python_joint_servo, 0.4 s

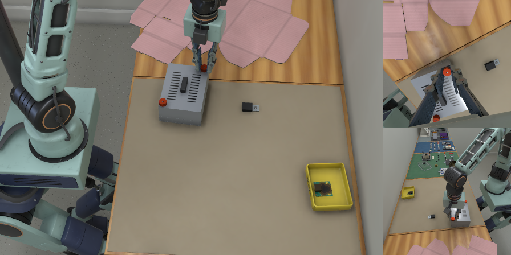R joints -43 15 -11 111 3 54 -46, 386 239 91, 0 0 -100, 97 -22 0, 19. Torso joints 238. Base. Camera 417 -712 1176, -4 56 -82, 100 6 -1
arm.servo_j([-0.757, 0.267, -0.188, 1.938, 0.057, 0.944, -0.804])
arm.gripper.move(0.019)
torso.move(0.238)
base.move(0.000, 0.000, 0.000)

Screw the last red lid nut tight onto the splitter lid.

arm.servo_j([-0.853, 0.271, -0.299, 1.941, 0.094, 0.942, 0.018])
arm.gripper.move(0.009)
